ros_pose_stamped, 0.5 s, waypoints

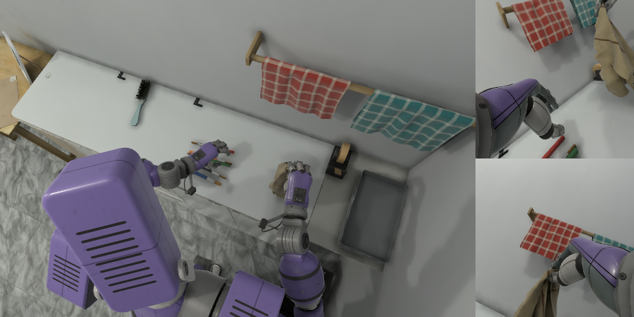R 460 -155 1097, 72 29 -63, 66 -1 75, 0, tips 15 42 125, 22 51 126, 5 48 126, -13 47 121. L 457 96 938, 35 -29 -89, -85 30 -44, 35, tips 15 -22 125, 21 -71 126, 4 -71 125, -12 -72 122. Base. Camera 144 -190 1965, 30 21 -93, 39 -92 -8
right_pose: {position: {x: 0.4602, y: -0.1550, z: 1.0966}, orientation: {x: 0.596, y: 0.677, z: 0.387, w: 0.193}}
right_gripper: {position: 0.0000}
right_thumb: {thumb_x: 0.0154, thumb_y: 0.0416, thumb_z: 0.1249}
right_index: {index_x: 0.0222, index_y: 0.0511, index_z: 0.1259}
right_middle: {middle_x: 0.0052, middle_y: 0.0478, middle_z: 0.1261}
right_ring: {ring_x: -0.0128, ring_y: 0.0470, ring_z: 0.1211}
left_pose: {position: {x: 0.4571, y: 0.0960, z: 0.9385}, orientation: {x: -0.546, y: 0.804, z: -0.225, w: 0.068}}
left_gripper: {position: 0.0346}
left_thumb: {thumb_x: 0.0148, thumb_y: -0.0219, thumb_z: 0.1246}
left_index: {index_x: 0.0210, index_y: -0.0715, index_z: 0.1255}
left_middle: {middle_x: 0.0039, middle_y: -0.0715, middle_z: 0.1248}
left_ring: {ring_x: -0.0124, ring_y: -0.0722, ring_z: 0.1215}
base: {forward: 0.0000, left: 0.0000, turn_left: 0.000}

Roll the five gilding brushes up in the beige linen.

right_pose: {position: {x: 0.4603, y: -0.1549, z: 1.0964}, orientation: {x: 0.596, y: 0.677, z: 0.387, w: 0.193}}
right_thumb: {thumb_x: 0.0175, thumb_y: 0.0640, thumb_z: 0.1153}
right_index: {index_x: 0.0197, index_y: 0.0369, index_z: 0.1199}
right_middle: {middle_x: 0.0049, middle_y: 0.0405, middle_z: 0.1224}
right_ring: {ring_x: -0.0128, ring_y: 0.0474, ring_z: 0.1211}
left_pose: {position: {x: 0.4506, y: 0.0367, z: 0.9767}, orientation: {x: -0.447, y: 0.829, z: -0.327, w: 0.080}}
left_gripper: {position: 0.0348}
left_thumb: {thumb_x: 0.0149, thumb_y: -0.0217, thumb_z: 0.1243}
left_index: {index_x: 0.0209, index_y: -0.0714, index_z: 0.1249}
left_middle: {middle_x: 0.0040, middle_y: -0.0706, middle_z: 0.1248}
